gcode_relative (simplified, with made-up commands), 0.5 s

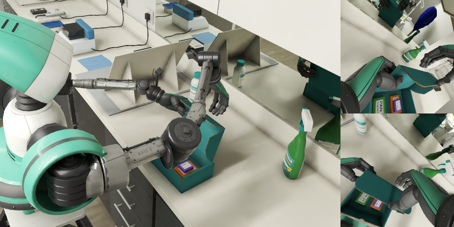R 589 -11 246, -34 0 -94, 94 2 -34, 58, tips 15 7 125, 21 80 126, 4 80 125, -13 80 122, -27 83 109. L 581 73 171, -5 -97 -23, -97 -1 24, 2, tips 23 -42 122, 20 -59 124, 4 -59 124, -12 -59 120, -27 -63 109. Base. Camera -128 -782 956, 48 66 -58, 83 -56 5

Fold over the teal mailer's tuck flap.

T1 G91 G1 X-7.2 Y0.4 Z-21.9 A0.0 B0.0 C0.0 S40.3
T1 M100 (thumb) 0.8 10.6 -0.3
T1 M100 (index) -1.0 -9.0 -1.0
T1 M100 (middle) 0.0 -5.2 0.0
T1 M100 (ring) -0.4 -4.7 0.0
T1 M100 (little) -0.3 -9.4 -0.3
T2 G91 G1 X0.0 Y0.0 Z0.0 A0.0 B0.0 C0.0 S0.1
